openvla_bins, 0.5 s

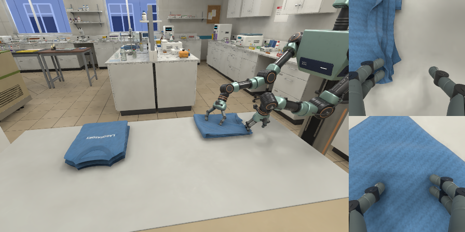R 264 35 1149, -37 93 2, -81 -34 48, 80, tips 0 -49 145, 12 48 147, -12 48 146. L 502 70 1048, 9 62 78, 98 -18 2, 80, tips 0 49 145, 12 -48 147, -12 -48 146. Base. Camera 1412, -1 -88 -48

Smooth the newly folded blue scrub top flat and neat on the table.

128 128 128 128 128 128 157 128 128 128 128 128 128 128 128 128 130 131 131 130 125 130 160 128 128 128 128 128 128 128 128 129 128 128 128
